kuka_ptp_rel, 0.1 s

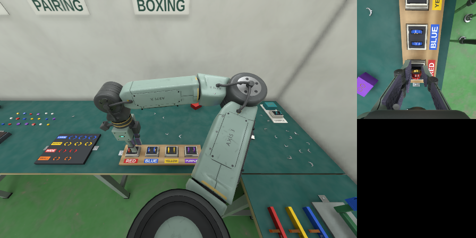R joints 37 109 -77 130 -67 87 5, 518 186 66, 0 -1 -100, -100 0 0, 23. Torso joints 574. Base. Head 0 45. Camera 237 0 506, 71 0 -71, 0 -100 0

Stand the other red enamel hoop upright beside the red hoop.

PTP_REL {A1 -0.04, A2 -0.17, A3 -0.45, A4 0.15, A5 -0.44, A6 -0.26, A7 -0.14}
GRIP(21.3)
